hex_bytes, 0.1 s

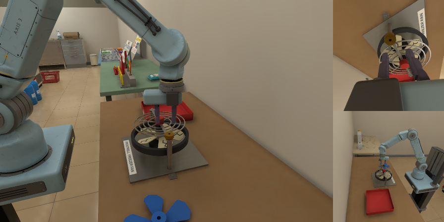R 11 251 497, 0 100 0, -100 0 -3, 35. Base. Camera 429, -1 41 91, 100 2 0

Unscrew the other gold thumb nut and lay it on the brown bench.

84E7CF8297FB7FD84F833800800800
